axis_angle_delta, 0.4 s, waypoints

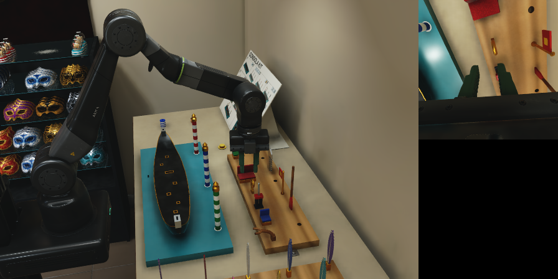R 613 -37 130, -1 0 -100, 98 -19 -1, 28. Base. Camera 353 -1007 805, 13 86 -50, 98 -18 -5

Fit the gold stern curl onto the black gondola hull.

position: 1.7 1.5 -3.2; rotation: 0.01 -0.02 1.00 10.6
base: 0.0 0.0 0.0
